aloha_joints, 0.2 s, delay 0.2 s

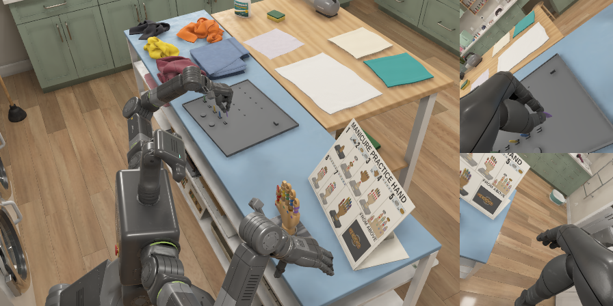R joints 157 69 -87 94 -82 108 -154, 411 -399 323, 0 0 -100, 100 0 0, 96, tips 15 -12 123, 21 106 124, 4 106 125, -13 107 122, -28 104 102. L joints 142 93 -90 117 78 -92 37, 422 467 169, 10 3 -99, -95 -29 -10, 0, tips 15 -39 125, 17 -50 125, 6 -45 62, -10 -43 56, -22 -41 51. Torso joints 145. Base. Camera 145 -986 1296, 14 72 -68, 97 -24 -5
[2.480, 1.617, -1.575, 2.039, 1.370, -1.608, 0.641, 0.00, 0.015, -0.039, 0.125, 0.017, -0.050, 0.125, 0.006, -0.045, 0.062, -0.010, -0.043, 0.056, -0.022, -0.041, 0.051, 2.735, 1.210, -1.516, 1.640, -1.440, 1.887, -2.687, 1.00, 0.015, -0.012, 0.123, 0.021, 0.106, 0.124, 0.004, 0.106, 0.125, -0.013, 0.107, 0.122, -0.028, 0.104, 0.102, 0.145, 0.000, 0.000, 0.000]

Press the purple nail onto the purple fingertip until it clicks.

[2.528, 1.383, -1.572, 2.140, 1.424, -1.693, 0.961, 0.01, 0.018, -0.053, 0.120, 0.018, -0.044, 0.122, 0.006, -0.045, 0.062, -0.010, -0.043, 0.055, -0.021, -0.041, 0.051, 2.736, 1.209, -1.516, 1.638, -1.439, 1.888, -2.687, 1.00, 0.015, -0.012, 0.123, 0.021, 0.106, 0.124, 0.004, 0.106, 0.125, -0.013, 0.107, 0.122, -0.028, 0.104, 0.102, 0.145, 0.000, 0.000, 0.000]
